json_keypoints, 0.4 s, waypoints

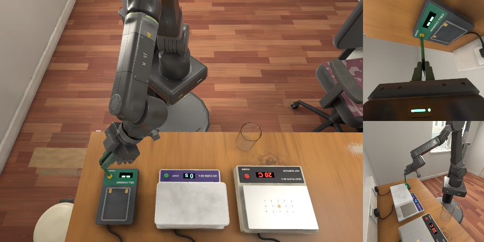R 300 -509 143, -20 -71 -67, 96 -27 0, 8. Camera 599 -483 733, -35 34 -87, 70 71 -1
{"arm": {"points": [324.5, -423.6, 224.0, 286.8, -505.4, 143.4, 313.8, -513.1, 143.5]}}

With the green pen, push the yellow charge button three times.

{"arm": {"points": [324.3, -425.3, 235.9, 290.4, -507.2, 154.4, 309.6, -512.8, 154.5]}}
